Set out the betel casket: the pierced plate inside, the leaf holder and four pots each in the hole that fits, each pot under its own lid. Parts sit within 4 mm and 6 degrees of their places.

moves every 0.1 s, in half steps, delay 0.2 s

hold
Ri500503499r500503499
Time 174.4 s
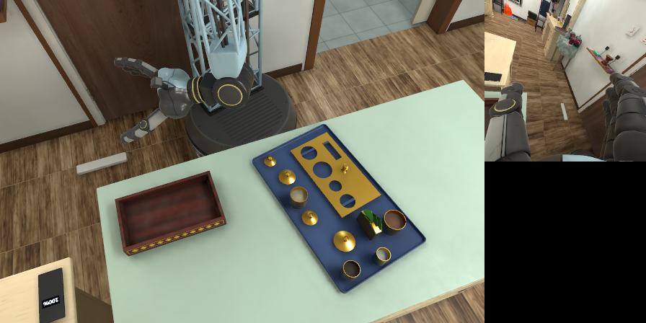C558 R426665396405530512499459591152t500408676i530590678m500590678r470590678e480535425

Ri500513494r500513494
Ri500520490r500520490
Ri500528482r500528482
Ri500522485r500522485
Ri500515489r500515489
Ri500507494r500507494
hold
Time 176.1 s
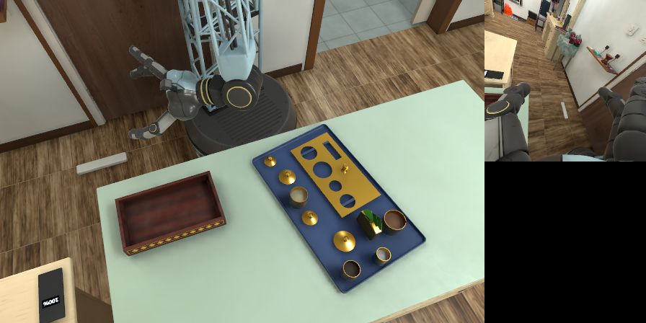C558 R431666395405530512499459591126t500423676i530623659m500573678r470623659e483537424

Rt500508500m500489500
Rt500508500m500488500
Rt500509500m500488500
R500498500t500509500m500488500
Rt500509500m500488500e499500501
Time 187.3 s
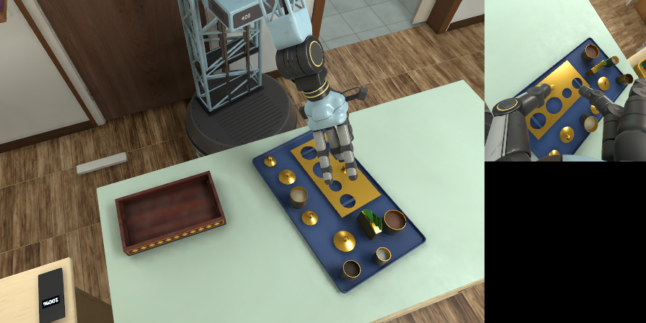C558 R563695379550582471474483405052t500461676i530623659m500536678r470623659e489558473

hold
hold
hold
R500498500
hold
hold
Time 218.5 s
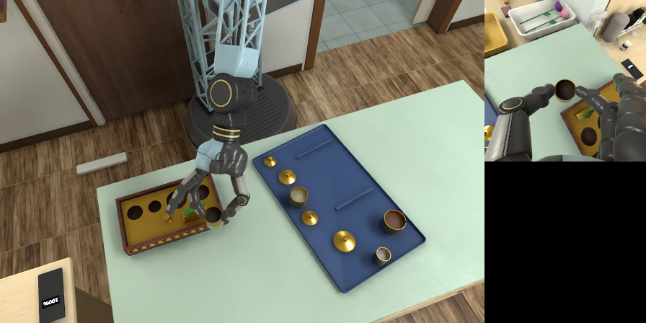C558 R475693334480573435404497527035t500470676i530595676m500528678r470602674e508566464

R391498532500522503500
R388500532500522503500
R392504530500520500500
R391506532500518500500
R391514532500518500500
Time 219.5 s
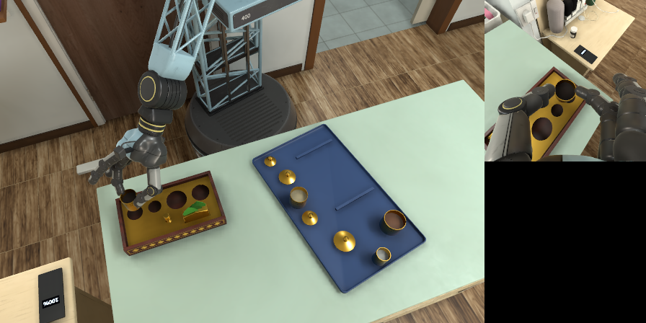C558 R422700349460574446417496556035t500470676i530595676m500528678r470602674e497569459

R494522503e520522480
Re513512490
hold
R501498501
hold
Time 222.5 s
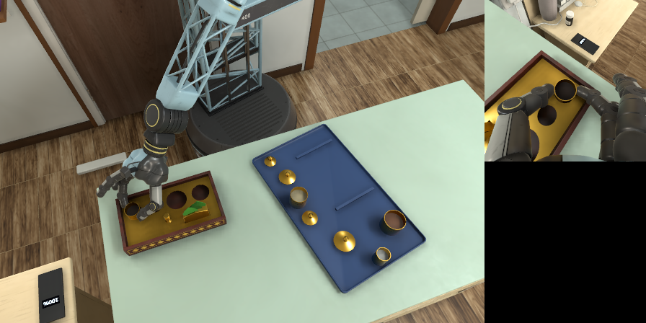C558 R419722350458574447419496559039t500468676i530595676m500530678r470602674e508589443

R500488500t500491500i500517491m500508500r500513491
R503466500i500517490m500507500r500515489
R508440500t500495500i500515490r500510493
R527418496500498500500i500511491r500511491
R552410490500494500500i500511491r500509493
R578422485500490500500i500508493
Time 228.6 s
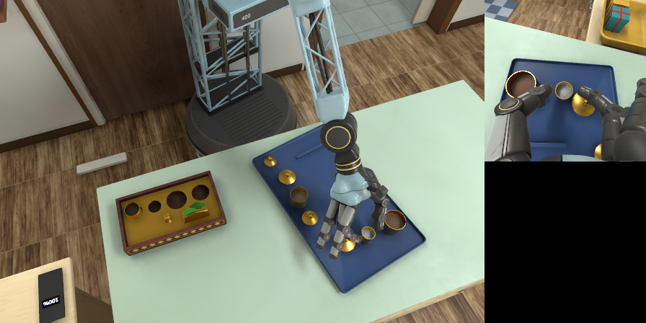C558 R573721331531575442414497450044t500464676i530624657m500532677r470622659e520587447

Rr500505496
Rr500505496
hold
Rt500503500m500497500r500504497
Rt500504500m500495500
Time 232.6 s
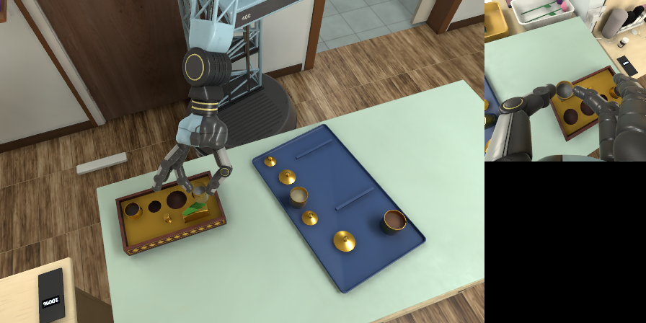C558 R465691349486575435402497518029t500472675i530595676m500524678r470600675e498557474

R391518518501520501500
R398538516499518501500
R414558515499516501500
R439566509499512501500
R466562505500510500500
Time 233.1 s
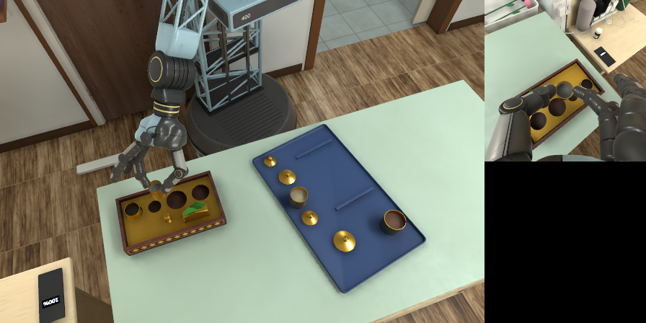C558 R438696354476575438406497534029t500472675i530595676m500524678r470600675e492560470

R487544501
hold
R500504500
hold
hold
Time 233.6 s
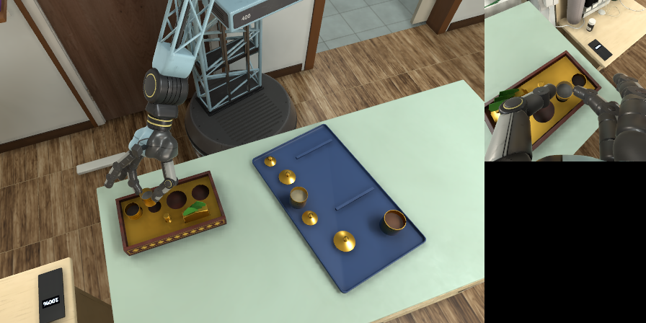C558 R431707355472575440408497539029t500472675i530595676m500524678r470600675e497569459

R503524500e516518482
R504546501e526534466
R506550500e526538466
R503532497499500501500e519528476
R499524501
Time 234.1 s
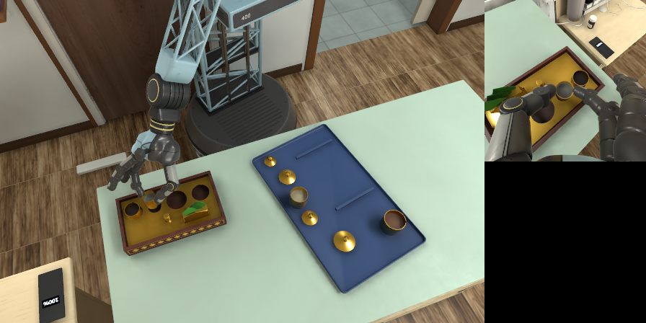C558 R432713355472575440408497539029t500472675i530595676m500524678r470600675e499572456

R500530500
R501532501
R500520500
R499510501
R500504500
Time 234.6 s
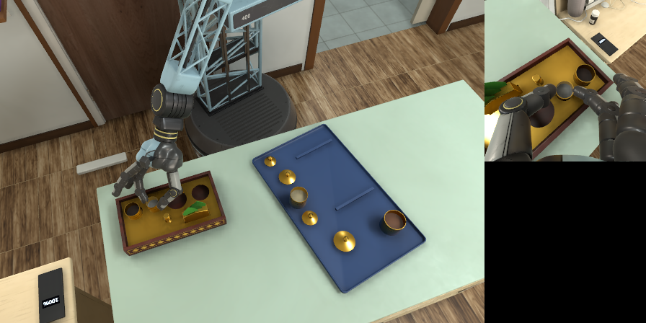C558 R432721355472575440408497539029t500472675i530595676m500524678r470600675e503579450

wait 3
R500502500t500506499m500491498
Rt500501500m500499500
Rt500499500m500501500
hold
Rt500499500m500501500
Rt500499500
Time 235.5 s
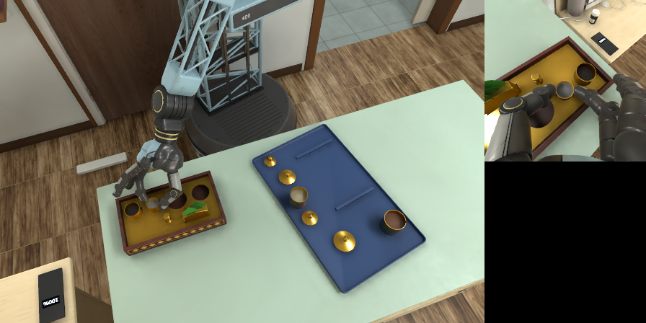C558 R432721355472574439408497539031t500471676i530595676m500525678r470600675e504580449

R500490500t500495500i500502499m500505500r500502499
R500478500t500489500i500514493m500511500r500513492
R500450500t500487500i500520489m500513500r500518488
R504428501t500487500i500517490m500513500r500517488
R521410499500498500500t500488500i500516489m500512500r500511492
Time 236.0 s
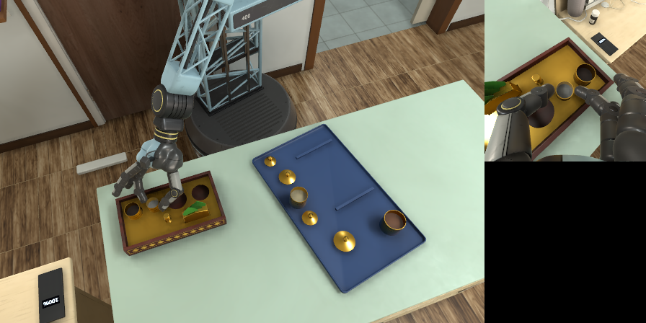C558 R432720355472574439408497539041t500466676i530598674m500530678r470603673e504579450

R545408497501496499500t500490500i500511491m500510500r500508493
R575428493501492499500t500494500i500508493r500505495
R596454492500490500500i500503497r500504496
R610482489501486501500i500503497r500503497e542482526
R615494488500486500500i500503497r500503497e544490519
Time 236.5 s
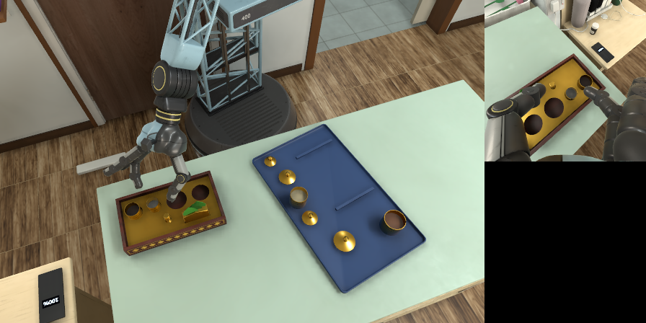C558 R440700354474575439407497537073t500450676i530620661m500547678r470620661e500564465

R610498492500484500500i500503497e544494513
R615502491500484500500i500503497r500503497e547498513
R616500489500482500500i500503497r500503497e544498513
R613502489501482499500i500503497r500503497e540500512
R613500489501482499500e534498512
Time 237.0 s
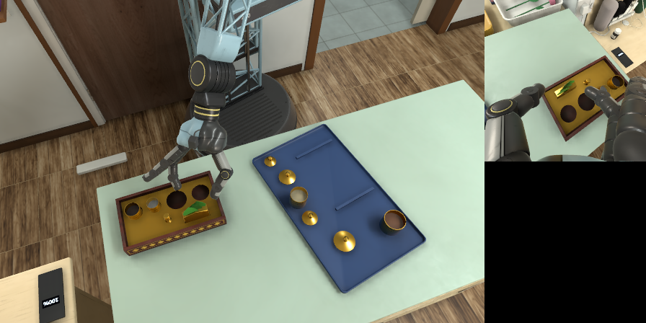C558 R468698352481574436403496525075t500450676i530618663m500548678r470618663e512561469

R613500489500482500500i500505496r500505496e530500510
R612500491500480500500i500506495e527500510
R612500491500480500500e524500507
R613500489500480500500i500505496r500505496
R616500489499480499500i500505496r500504496
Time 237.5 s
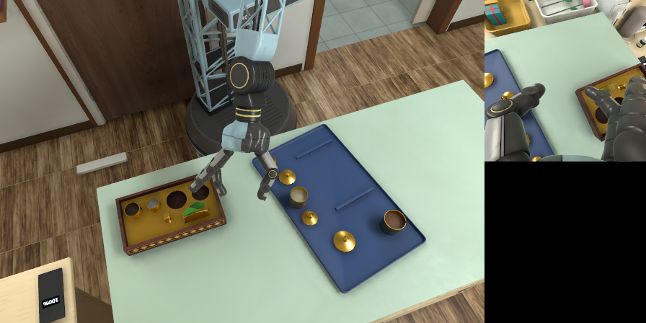C558 R497698349491575434400496509075t500450676i530618663m500548678r470618663e522562472

R612500491500480500500i500505496
R613500492500480500500i500504497r500504496
R610500489500480500500
R615500491500480497500
R613500489501480499500
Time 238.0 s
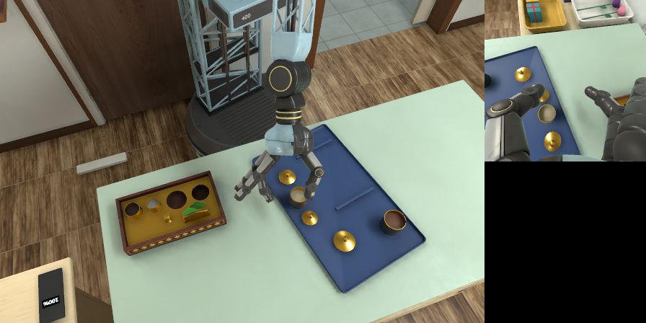C558 R525698346502575434400496492075t500450676i530623658m500548678r470620661e528563473

R613498489500480500500
R613498489499482499500
R615500491499482499500
R613500489500482500500r500505496
R612500488500484500500
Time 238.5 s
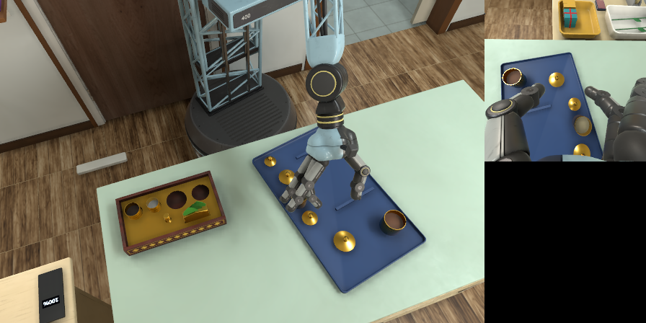C558 R555698343513575435403496476075t500450676i530624658m500548678r470621660e530565471

R610506489501484499500r500503497
R609518491500484497500e520534472
R593540489499486499500e541546473
R578566493499488499500e557554475
R545576497
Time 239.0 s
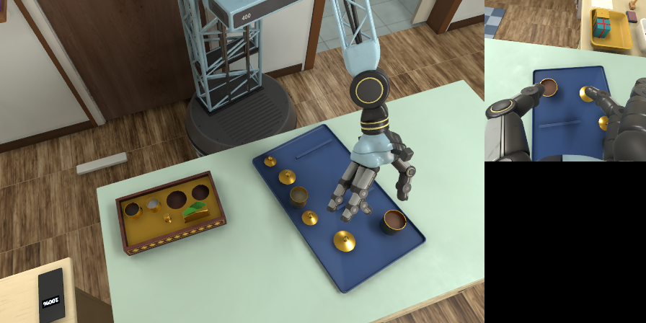C558 R583699341522575438407496463075t500449676i530624658m500548678r470625657e531572464

R514568497499496499500
R500542500
hold
hold
hold
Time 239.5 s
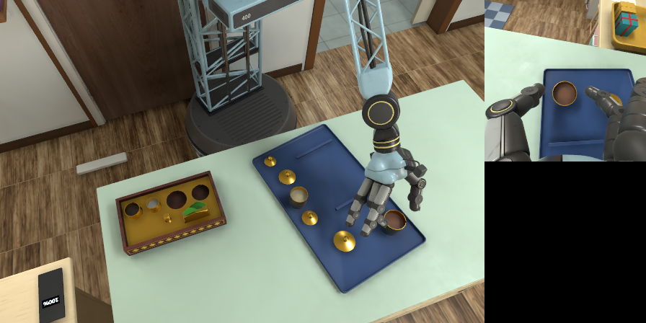C558 R594715340526575439410496457075t500449676i530624658m500548678r470625657e543583459

hold
R499512499t500504500m500496500
R497522500t500505500m500495500
R499532499t500505500m500495500
R500528500t500502500r500499501
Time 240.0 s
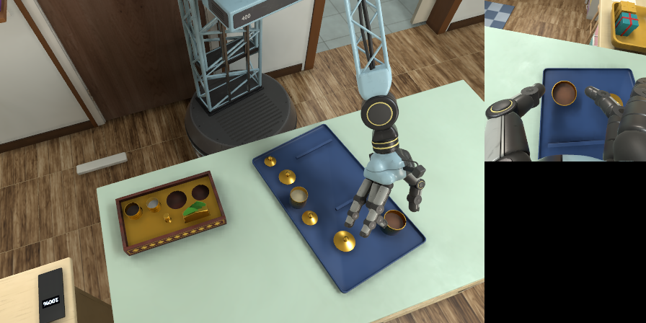C558 R593715340526575439410496457074t500450676i530624658m500548678r470625657e544583460

R500524500t500506500i500499501m500491499r500496504
R500518500t500501500i500501499m500499500r500500501
R500510500t500501500
hold
Ri500502498r500501499
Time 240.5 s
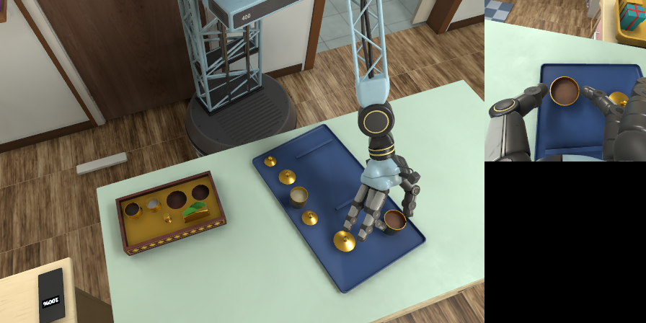C558 R593722339526575439410496457060t500456676i530623658m500539678r470623658e549587459

hold
hold
Rt500503500i500502498m500496500
Rt500505500m500495500
Rm500495500
Rt500505500m500495500
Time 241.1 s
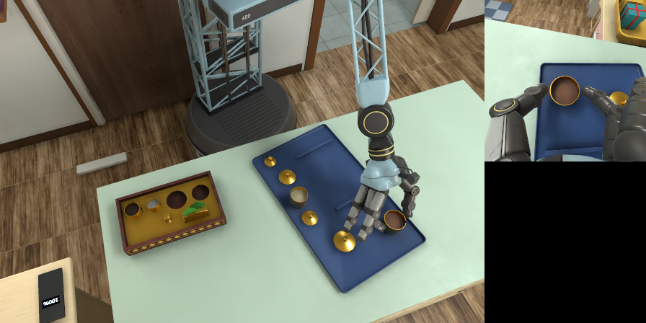C558 R593723340526575439410496457061t500456676i530622659m500541678r470623659e550588459

Rt500505500m500495500
Rt500501500m500495500
Rt500503499i500502498m500495499
Rt500507498i500499501m500489497r500498501
Rt500512497i500495504m500483495r500494505
Rt500512497i500492506m500482495r500491507
R499484501t500513498i500491507r500493505
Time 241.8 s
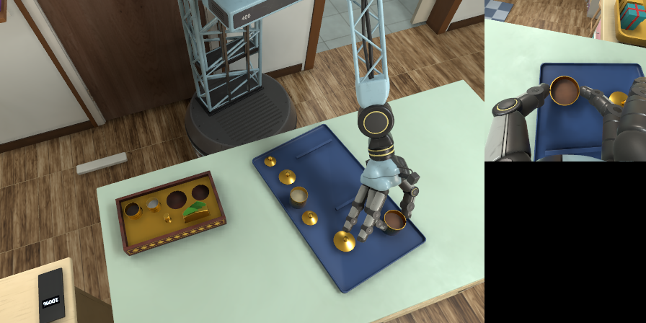C558 R593723340526575439410496457051t500460676i530621660m500535678r470622659e550588459

R497460500i500492506r500495504
R490428501i500492505r500498501
R480404503
R463396505501504501500t500512497i500496503
R443400508503508500500i500494504m500482496r500496502
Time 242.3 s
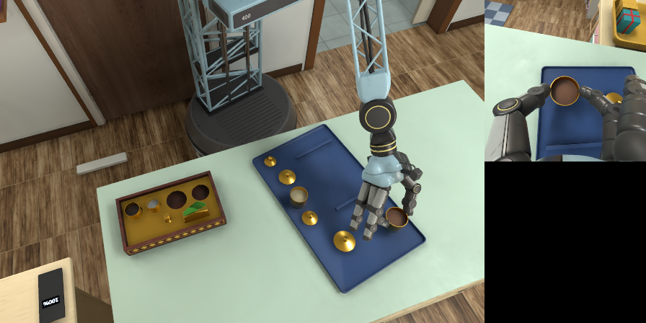C558 R593716340526575439410496457050t500462676i530610669m500535678r470608670e545583460

R424418511501510499500i500494503r500494503e422438529
R405436512500510500500i500501499r500493504e440446534
R395460516500512500500r500494503e455454534
R387478516500514500500r500494503e463464531
R384492516501514499500e474470528
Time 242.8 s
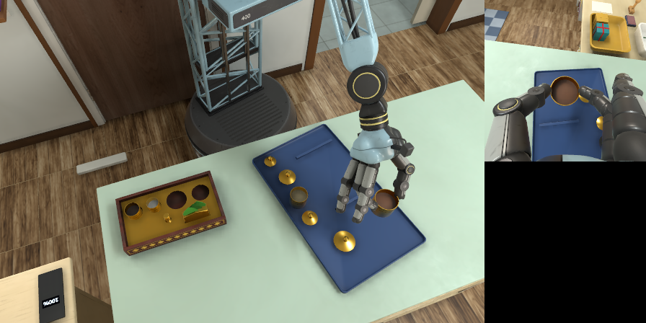C558 R577694342522575437407496463050t500462676i530598676m500535678r470603672e526567467

R384498516501514501500r500496502
R383500515501516501500
R384500516501518501500
R384498516500518500500
R384498516500518500500
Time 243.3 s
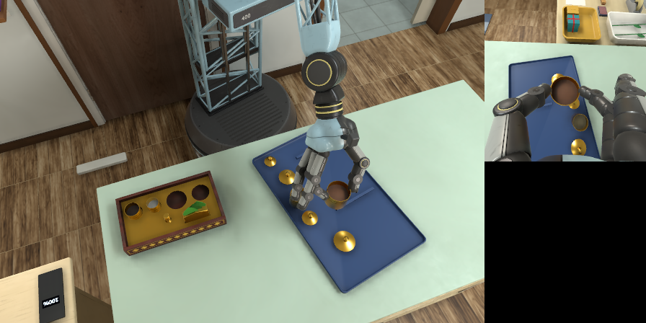C558 R548691346514575435403496474050t500462676i530603674m500535678r470597676e520560474

R385498515500518500500
R385500515501518501500
R385500515500518503500
R383498515499518501500
R385500518500518500500
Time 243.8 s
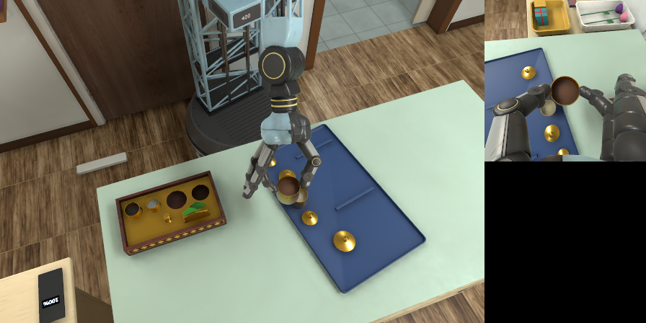C558 R519691350505575434401497489050t500462676i530603674m500535678r470596676e516556477

R384498516500518500500
R383500515501518501500e460494500
R388500515501516501500
R384500516501516501500
R384500516500516500500
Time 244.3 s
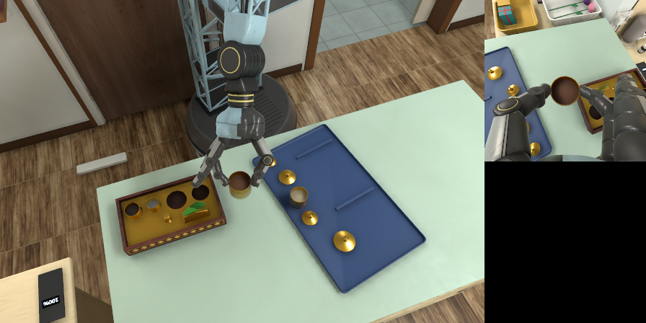C558 R490691354494575434400497505050t500462676i530603674m500535678r470596676e510555478

R387508516499514501500
R388520515499514501500
R398538513500514500500
R409556511500512500500e488536450
R433566509500510500500
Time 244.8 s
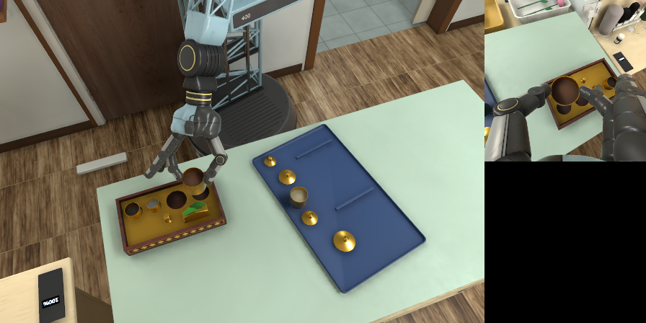C558 R461693358486575435402496517050t500462676i530603674m500535678r470596676e501555476

R463564505
R489544503500504503500
R497520500
hold
hold
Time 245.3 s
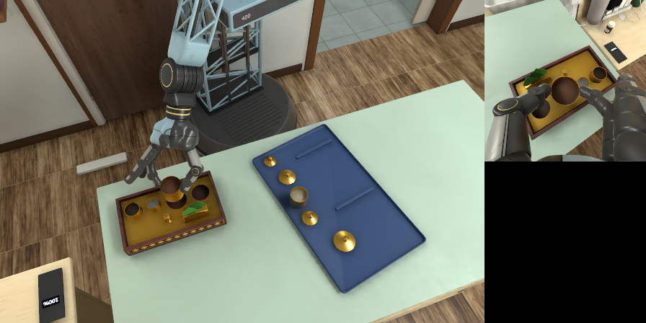C558 R446707360481575436403496524050t500462676i530603673m500535678r470596676e502565464

R501498501
hold
hold
R501522499499500499500
R503544497
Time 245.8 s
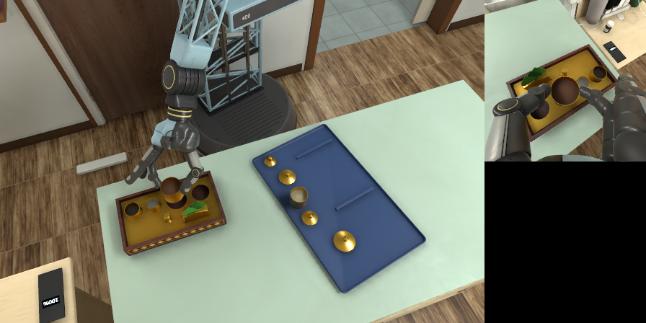C558 R447708360480575437403495525050t500462676i530603673m500535678r470596676e504566463

R501550499
R500532500
R500526503
R500530500
R500530500e502520482
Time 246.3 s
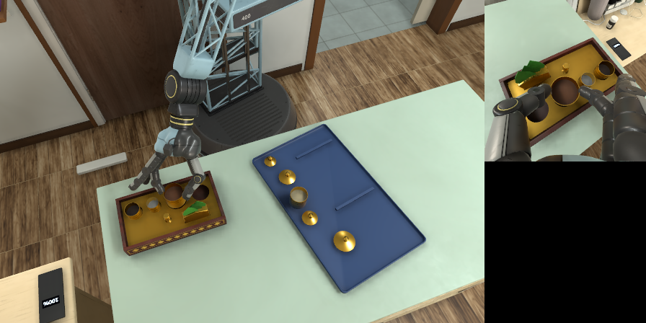C558 R447716360481575436403496525050t500462676i530603673m500535678r470596676e507572457

R500520500e499514487
Re499508493
R501504501
hold
hold
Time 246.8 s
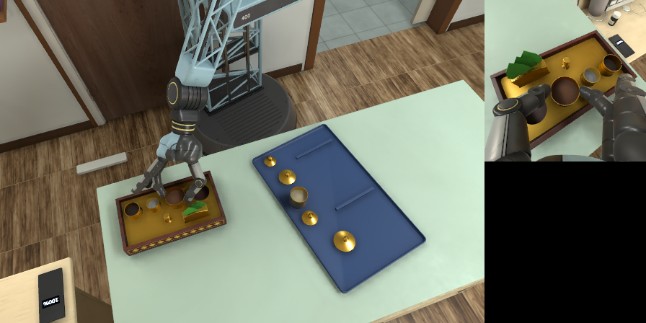C558 R447721360481574436403496525050t500462676i530603673m500535678r470596676e508576453

R500502500t500509498i500504498m500486497r500499500
R500504500t500503499i500502499m500495499
Rt500499500i500499500m500501500r500501500
Ri500498501r500501500
Rt500499500
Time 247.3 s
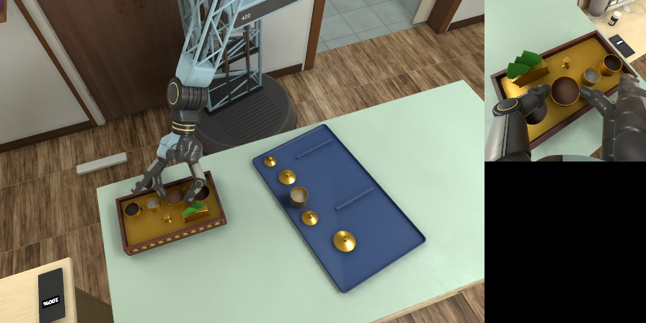C558 R447722360481574436403496525051t500461676i530605672m500536678r470595676e508576453

R500498500t500499500m500501500
R500490500t500497500i500503498m500503500r500503498
R500476500t500492500i500509494m500507500r500512494
R504450501t500492500i500514490m500508500r500517490
R514430500t500495500i500514490m500506500r500520487
